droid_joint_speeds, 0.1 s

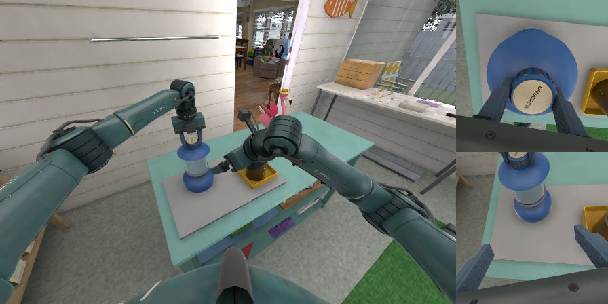R joints 57 25 -54 121 -131 86 30, 454 8 293, 47 47 -74, 71 -70 1, 110. L joints 83 19 -72 55 -105 98 58, 607 162 241, 1 0 -100, 41 -91 0, 53. Torso joints 466. Base. Camera 114 3 605, 77 2 -63, 3 -100 0

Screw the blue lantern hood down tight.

[0.00, 0.00, 0.00, 0.00, 0.00, 0.00, 0.00, 0.00, 0.05, 0.05, -0.11, 0.03, 0.14, -0.06, -2.18, 0.60, 0.000, 0.000, 0.000, 0.00]
